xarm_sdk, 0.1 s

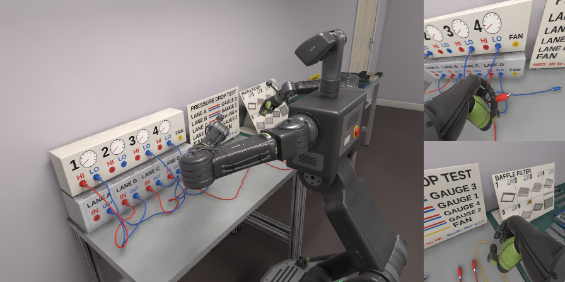R 491 -304 188, 35 46 -81, 71 -69 -9, 4, tips 17 33 107, 18 61 108, 6 43 74, -10 40 66, -22 39 59. L 432 213 156, 13 -39 -91, -90 -43 6, 0, tips 17 -39 106, 20 -55 108, 7 -45 63, -10 -43 56, -22 -42 51. Base. Camera -333 972 738, 62 -66 -42, -74 -66 -6
right.set_servo_cartesian([491.4, -303.8, 188.5, -173.6, -34.9, 42.2])
right.set_gripper_position(38)
right.move_thumb(17.4, 32.9, 106.7)
right.move_index(18.1, 61.4, 108.4)
right.move_middle(6.2, 43.0, 74.4)
right.move_ring(-9.7, 39.9, 65.8)
right.move_little(-21.5, 39.0, 59.3)
left.set_servo_cartesian([431.7, 212.7, 155.9, 176.1, -24.2, -62.9])
left.set_gripper_position(0)
left.move_thumb(17.2, -38.6, 105.7)
left.move_index(19.8, -54.6, 107.5)
left.move_middle(6.6, -44.8, 62.6)
left.move_ring(-9.9, -43.3, 56.0)
left.move_little(-21.9, -41.5, 50.7)
base.move(0.0, 0.0, 0.0)

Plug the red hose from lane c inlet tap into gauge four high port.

right.set_servo_cartesian([491.5, -303.8, 188.6, -173.5, -35.0, 42.2])
right.set_gripper_position(39)
right.move_thumb(17.3, 32.7, 106.7)
right.move_index(18.0, 61.3, 108.4)
right.move_middle(6.1, 43.1, 74.6)
right.move_ring(-9.8, 39.9, 65.8)
right.move_little(-21.4, 39.0, 59.1)
left.set_servo_cartesian([453.5, 212.6, 165.0, 173.5, -24.8, -44.3])
left.set_gripper_position(3)
left.move_thumb(18.6, -49.7, 99.5)
left.move_index(21.0, -43.6, 101.1)
left.move_middle(6.6, -44.6, 62.7)
left.move_ring(-10.0, -43.5, 55.9)
left.move_little(-21.3, -41.2, 50.9)
base.move(-0.1, 0.0, 0.0)
